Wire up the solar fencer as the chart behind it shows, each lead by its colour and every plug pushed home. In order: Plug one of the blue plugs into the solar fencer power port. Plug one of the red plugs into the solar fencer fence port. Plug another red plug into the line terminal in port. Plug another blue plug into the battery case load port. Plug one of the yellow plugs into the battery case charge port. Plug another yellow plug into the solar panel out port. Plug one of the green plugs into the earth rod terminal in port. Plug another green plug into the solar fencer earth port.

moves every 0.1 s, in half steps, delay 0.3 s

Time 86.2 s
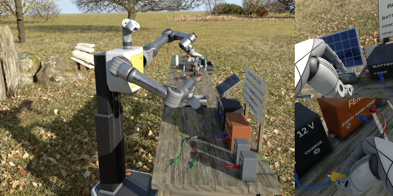C518 R595679722546578543529532410003t516536633i517561635m507549568r489546560e534623645 L600615774504597476402500482017t515473634i516426635m507453580r489456571e546557864

R524498492508538501500t505535483e522470537
R528504492508536501500t505535483e514494537
R538518492506530500500t505535483
R548534491504522500500t505535483
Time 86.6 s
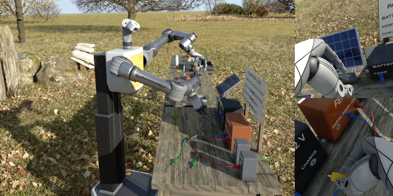C518 R601680720556576533503538408003t516536633i517561635m507549568r489546560e539617652 L600615774504597476402500482017t515473634i516426635m507453580r489456571e546557864

R548540491504514500500t505535483
R542540493t505535484
R534534496t505535484e504504530
R524526494t505535483e508492526
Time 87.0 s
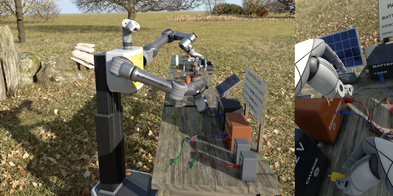C518 R611686718560575526486542410003t516536633i517561635m507549568r489546560e540620659 L600615774504597476402500482017t515473634i516426635m507453580r489456571e546557864

R512512497t505535483
Rt505535483
Rt505535483
Rt505535483
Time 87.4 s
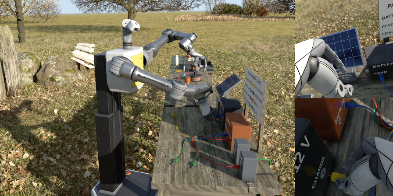C518 R618692717561575526486542410003t516536633i517561635m507549568r489546560e541619664 L600615774504597476402500482017t515473634i516426635m507453580r489456571e546557864

R498498498t505535483
R502498496500504500500t505535483
R504498494500506500500t505535483
R506498496t505535483
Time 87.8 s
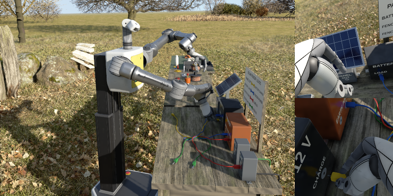C518 R618692717561575526486542410003t516536633i517561635m507549568r489546560e541619664 L600615774504597476402500482017t515473634i516426635m507453580r489456571e546557864

R508498497t505535483
R508498497t505535483
R508498497t505535483
Rt505535484
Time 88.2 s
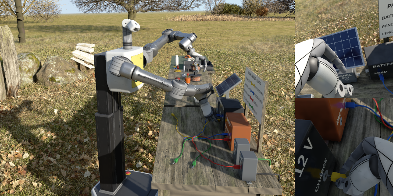C518 R619692716561575524484542411003t516536633i517561635m507549568r489546560e541619665 L600615774504597476402500482017t515473634i516426635m507453580r489456571e546557864

Rt505535484
Rt505535484
Rt505535484
Rt505535484
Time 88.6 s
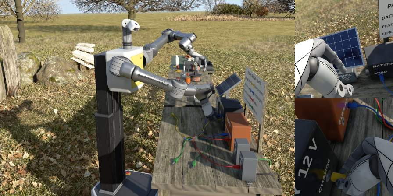C518 R621692716561575524484542411003t516536633i517561635m507549568r489546560e541619666 L600615774504597476402500482017t515473634i516426635m507453580r489456571e546557864

R504500498t505535484
R510500497t505535484
R514500497t505535484
R516500497t505535484
R518500495t505535484
R520502495t505535483
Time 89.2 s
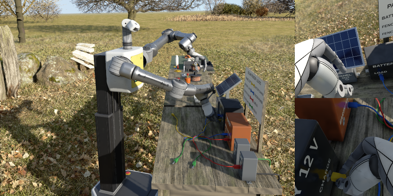C518 R621692716561575524484542411003t516536633i517561635m507549568r489546560e541619667 L600614774504597476402500482017t515473634i516426635m507453580r489456571e546557864

Rt504535484i507465481
Rt504535484
Rt504535484
Rt504535484
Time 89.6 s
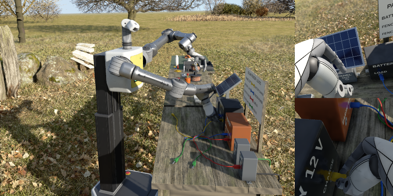C518 R623692716561576524484542411003t516536633i517561635m507549568r489546560e542619668 L599614774505597476402500482017t515473634i516426635m507453580r489456571e546557864

R512500495t504535484
R504500496t504535484
R494498496t504535484
R494498496t504535484
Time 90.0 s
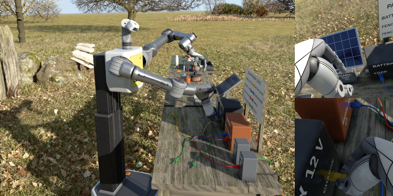C518 R623692716561576524484542411003t516536633i517561635m507549568r489546560e542619668 L600614774504597476402500482017t515473634i516426635m507453580r489456571e546557864

Rt504535484
R496498498t504535484
R496498498t504535484
Rt503527490i505473487
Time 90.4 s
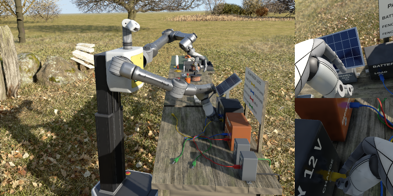C518 R622692716561575524484542411003t516536633i518561635m507549568r489546560e542619667 L601615774504597476402500482017t515473634i516426635m507453580r489456571e546557864

Rt501510498i502490497
R498498498t500499500i500501500
hold
Rt500500499
Ri500501500
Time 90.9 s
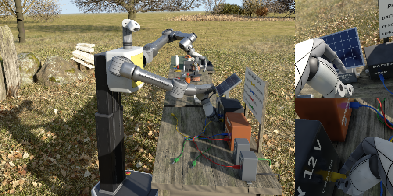C518 R622692716561575524484542411005t516535634i518562636m507549568r489546560e542619667 L600615774504597476402500482017t515473634i516426635m507453580r489456571e546557864

Rt500498500i500503500
Rt499495500i499509500m500499503r500499503
Rt499491500i499510499m500498505r500499506
Rt499495501i499507500m500499508r500499506
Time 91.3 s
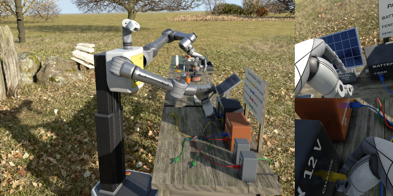C518 R622692716561575524484542411008t516532634i518564636m507549568r489546560e542619667 L600615774504597476402500482017t515473634i516426635m507453580r489456571e546557864

Rt500499500m499500505r500499506
Rt500502500r500499505
Rm500500502r500499504
Rm500500502
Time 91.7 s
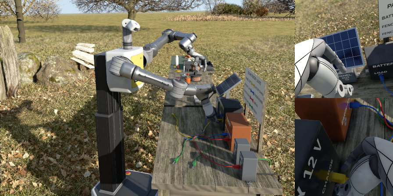C518 R622692716561575524484542411019t514526634i517574636m507547575r489545567e542619667 L600615774504597476402500482017t515473634i516426635m507453580r489456571e546557864

Rm500500502
Rm500500502
Rm500500502
R496496498m500500502
R486484493
R473468488m500500501
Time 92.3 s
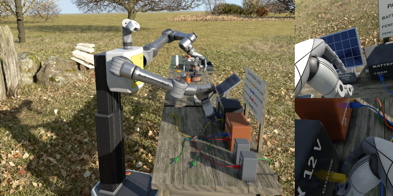C518 R622692716561575524484542411017t515527634i517574636m507547579r489544571e542619667 L600615774504597476402500482017t515473634i516426635m507453580r489456571e546557864

R461456484
R453448485496500500500
R441444490490500501500
R434444498484500503500
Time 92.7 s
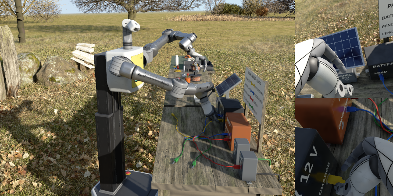C518 R618687714561575524484542411017t515527634i517574636m507547580r489544571e541616660 L600615774504597476402500482017t515473634i516426635m507453580r489456571e546557864

R428446507480500503500e517448509
R431450511476500506500e522434525
R445462510480500505500e520438531
R462474506486502503500e516448531
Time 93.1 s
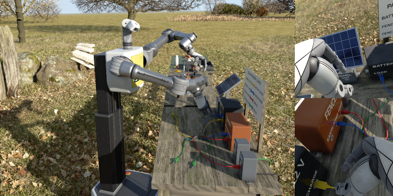C518 R604675713561578517484533407017t515527634i517574636m507547580r489544571e543608656 L600615774504597476402500482017t515473634i516426635m507453580r489456571e546557864

R482486501492502503500
R492494499
hold
hold
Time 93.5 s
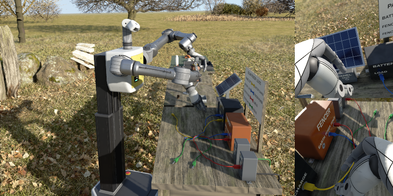C518 R596670714559580508483522404017t515527634i517574636m507547580r489544571e546597661 L600615774504597476402500482017t515473634i516426635m507453580r489456571e546557864

hold
B498505500
B494515500
B489526500
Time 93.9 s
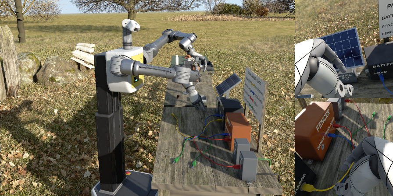C518 R596670714559581508482522404017t515527634i517574636m507547580r489544571e546597661 L600615774504597476402500482017t515473634i516426635m507453580r489456571e546557864

B485536500
B482545500
B479551500
B477554500
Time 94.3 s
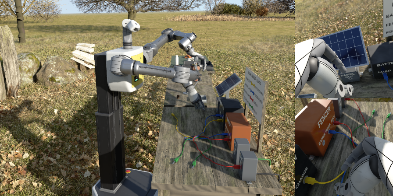C518 R595670724559581508483522404017t515527634i517574636m507547580r489544571e546597672 L600614784504597476402500482017t515473634i516426635m507453580r489456571e545557875

B477556500
B477556501
B478553501
R498498498 B480548500
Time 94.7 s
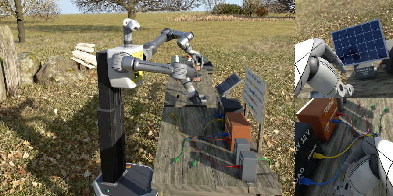C518 R595670750559581508483522404017t515527634i517574636m507547580r489544571e546597697 L600615810504597476402500482017t515473634i516426635m507453580r489456571e545557900

B483541500
B487532500
B491522500
B495512500
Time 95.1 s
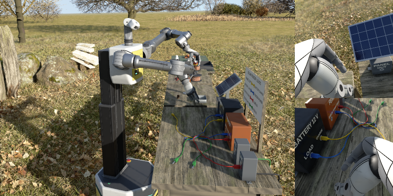C518 R595670773559581507483521404017t515527634i517574636m507547580r489544571e546597719 L599615833504597476402500482017t515473634i516426635m507453580r489456571e546557922

hold
hold
hold
hold
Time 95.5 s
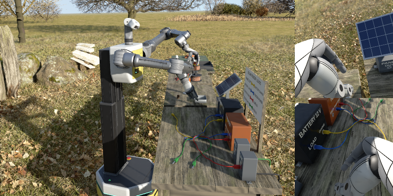C518 R595670779559581508483522404017t515527634i517574636m507547580r489544571e545597726 L599615839504597476402500482017t515473634i516426635m507453580r489456571e546557929

hold
hold
hold
hold
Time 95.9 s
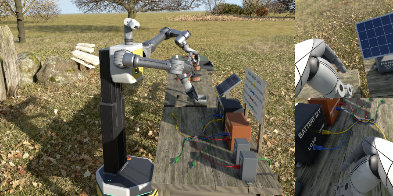C518 R595670779559581508483522404017t515527634i517574636m507547580r489544571e546597726 L599615839504597476402500482017t515473634i516426635m507453580r489456571e545557929

hold
hold
R492500499500492500500
R486500495498484500500
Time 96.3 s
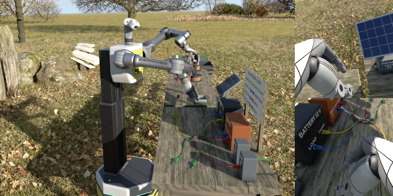C518 R595670779559581508483522404017t515527634i517574636m507547580r489544571e545597726 L599615839504597476402500482017t515473634i516426635m507453580r489456571e545557929

R479502491496476500500
R475504490496468500500
R473506490498464498500
R473506488498464498500
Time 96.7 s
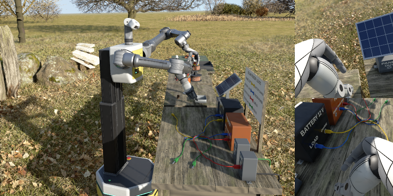C518 R593670779557581513493520402017t515527634i517574636m507547580r489544571e545596723 L599615839504597476402500482017t515473634i516426635m507453580r489456571e545557929

R473504488496464500500
R473504490496464500500
R473506492496464498500
R473506490496464498500
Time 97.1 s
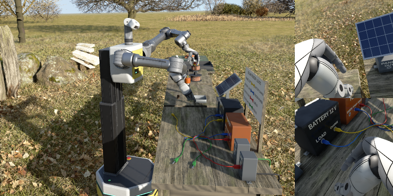C518 R587672777553581526520518404017t515527634i517574636m507547580r489544571e543592715 L599615839504597476402500482017t515473634i516426635m507453580r489456571e545557929

R473504488496464498500
R473504490498462498500
R473506490498462498500
R473506490498464498500
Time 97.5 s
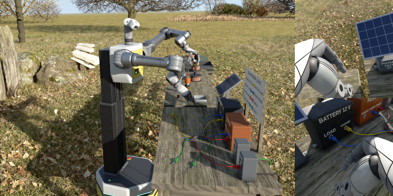C518 R582673776545581536545514412017t515527634i517574636m507547580r489544571e541588707 L599615839504597476402500482017t515473634i516426635m507453580r489456571e545557929

R473506490498464498500
R473506490498464498500
R475504490498464496500
R475504490498462496500
